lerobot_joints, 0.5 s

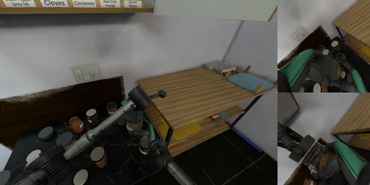R joints -1 18 -37 92 48 14 54, 467 20 897, 42 91 -1, 91 -42 1, 85, tips 16 -5 125, 20 95 125, 4 95 126, -13 95 121, -28 90 109. L joints 40 11 -51 107 1 -111 68, 467 21 984, 0 0 -100, -93 -38 0, 85, tips 15 4 125, 22 -95 125, 4 -96 125, -13 -91 122, -27 -89 109. Torso joints 334. Base. Head 0 36. Camera 108 0 1404, 79 0 -62, 0 -100 0
{"right_j1.pos": -0.5, "right_j2.pos": 18.1, "right_j3.pos": -36.7, "right_j4.pos": 92.3, "right_j5.pos": 48.2, "right_j6.pos": 13.6, "right_j7.pos": 54.4, "right_grip.pos": 89, "right_thumb_x.pos": 15.9, "right_thumb_y.pos": -5.5, "right_thumb_z.pos": 124.6, "right_index_x.pos": 20.3, "right_index_y.pos": 94.7, "right_index_z.pos": 125.1, "right_middle_x.pos": 3.6, "right_middle_y.pos": 94.8, "right_middle_z.pos": 125.6, "right_ring_x.pos": -12.9, "right_ring_y.pos": 94.6, "right_ring_z.pos": 121.5, "right_little_x.pos": -27.9, "right_little_y.pos": 90.1, "right_little_z.pos": 108.9, "left_j1.pos": 40.4, "left_j2.pos": 10.9, "left_j3.pos": -50.8, "left_j4.pos": 107.2, "left_j5.pos": 1.0, "left_j6.pos": -110.9, "left_j7.pos": 68.5, "left_grip.pos": 88, "left_thumb_x.pos": 15.0, "left_thumb_y.pos": 4.4, "left_thumb_z.pos": 124.8, "left_index_x.pos": 21.6, "left_index_y.pos": -95.1, "left_index_z.pos": 125.1, "left_middle_x.pos": 4.2, "left_middle_y.pos": -95.6, "left_middle_z.pos": 125.4, "left_ring_x.pos": -12.6, "left_ring_y.pos": -90.5, "left_ring_z.pos": 121.7, "left_little_x.pos": -27.2, "left_little_y.pos": -88.8, "left_little_z.pos": 109.3, "t1.pos": 334.0, "forward.pos": 0.0, "left.pos": 0.0, "turn_left.pos": 0.0, "pan.pos": -0.1, "tilt.pos": 35.5}

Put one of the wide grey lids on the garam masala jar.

{"right_j1.pos": -0.6, "right_j2.pos": 18.0, "right_j3.pos": -36.6, "right_j4.pos": 92.4, "right_j5.pos": 48.2, "right_j6.pos": 13.5, "right_j7.pos": 54.3, "right_grip.pos": 73, "right_thumb_x.pos": 15.9, "right_thumb_y.pos": 40.5, "right_thumb_z.pos": 123.6, "right_index_x.pos": 20.6, "right_index_y.pos": 62.8, "right_index_z.pos": 123.1, "right_middle_x.pos": 3.8, "right_middle_y.pos": 80.0, "right_middle_z.pos": 124.4, "right_ring_x.pos": -12.5, "right_ring_y.pos": 87.0, "right_ring_z.pos": 122.4, "right_little_x.pos": -27.4, "right_little_y.pos": 88.8, "right_little_z.pos": 109.6, "left_j1.pos": 39.2, "left_j2.pos": 11.1, "left_j3.pos": -51.1, "left_j4.pos": 106.5, "left_j5.pos": 0.6, "left_j6.pos": -109.3, "left_j7.pos": 69.0, "left_grip.pos": 73, "left_thumb_x.pos": 16.1, "left_thumb_y.pos": -41.7, "left_thumb_z.pos": 123.8, "left_index_x.pos": 19.6, "left_index_y.pos": -61.1, "left_index_z.pos": 122.1, "left_middle_x.pos": 4.2, "left_middle_y.pos": -77.8, "left_middle_z.pos": 124.1, "left_ring_x.pos": -11.9, "left_ring_y.pos": -84.7, "left_ring_z.pos": 121.7, "left_little_x.pos": -27.1, "left_little_y.pos": -88.8, "left_little_z.pos": 109.5, "t1.pos": 334.1, "forward.pos": 0.0, "left.pos": -0.1, "turn_left.pos": 0.0, "pan.pos": 0.0, "tilt.pos": 35.5}
